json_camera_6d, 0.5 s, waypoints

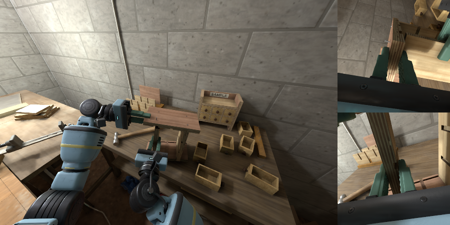R -56 119 494, 7 -57 82, 99 16 3, 18. L -84 24 443, 99 16 3, -15 81 57, 18. Base. Head -4 35. Camera 1331, 0 -82 -57
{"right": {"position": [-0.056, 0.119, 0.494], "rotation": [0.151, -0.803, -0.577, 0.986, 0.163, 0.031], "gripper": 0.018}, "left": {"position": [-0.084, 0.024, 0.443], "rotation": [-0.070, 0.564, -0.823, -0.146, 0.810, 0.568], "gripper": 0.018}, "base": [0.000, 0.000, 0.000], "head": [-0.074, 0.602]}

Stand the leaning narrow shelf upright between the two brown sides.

{"right": {"position": [-0.060, 0.121, 0.496], "rotation": [0.104, -0.809, -0.578, 0.992, 0.124, 0.005], "gripper": 0.000}, "left": {"position": [-0.085, 0.024, 0.443], "rotation": [-0.070, 0.566, -0.822, -0.148, 0.809, 0.569], "gripper": 0.000}, "base": [0.000, 0.000, 0.000], "head": [-0.071, 0.602]}
